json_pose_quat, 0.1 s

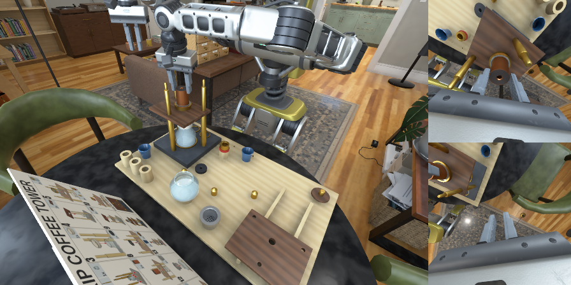R 386 -369 1104, 0 0 -100, 66 -75 0, 17. L 380 -155 1016, -16 -7 -98, 36 -93 1, 42. Base. Camera 792 312 1296, -61 -47 -64, -64 77 4
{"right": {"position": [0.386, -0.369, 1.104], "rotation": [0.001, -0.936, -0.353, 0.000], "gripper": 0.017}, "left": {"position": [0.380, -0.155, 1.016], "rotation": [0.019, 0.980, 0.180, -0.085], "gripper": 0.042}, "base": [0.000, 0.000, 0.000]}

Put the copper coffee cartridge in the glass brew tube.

{"left": {"position": [0.380, -0.155, 1.000], "gripper": 0.035}}
